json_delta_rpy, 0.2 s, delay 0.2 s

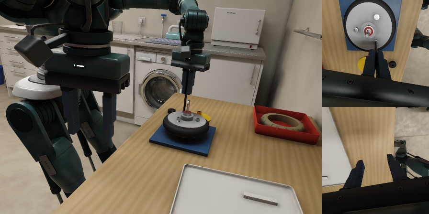R 316 -431 193, -1 0 -100, -100 0 1, 49. L 441 -31 147, 0 0 -100, -93 36 0, 5. Base. Camera 477 -728 371, -15 91 -38, 98 19 6

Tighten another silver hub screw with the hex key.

{"left": {"grip": 0.00}}
